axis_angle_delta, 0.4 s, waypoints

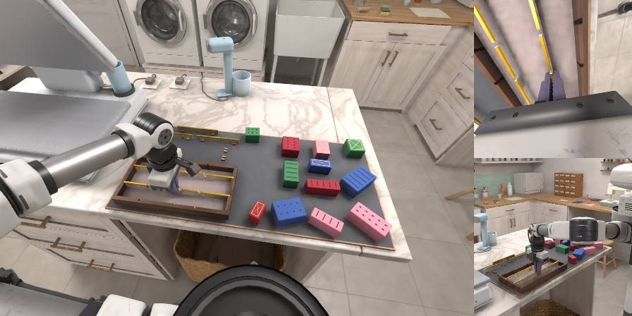R 569 242 912, 0 1 -100, -100 0 0, 3. Base. Head 9 49. Camera 247 11 1450, 65 10 -75, 15 -99 0

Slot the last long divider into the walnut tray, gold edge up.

position: 0.0 0.0 -0.3; rotation: -0.99 -0.14 -0.01 0.5; gripper: 1.8
base: 0.0 0.0 0.0
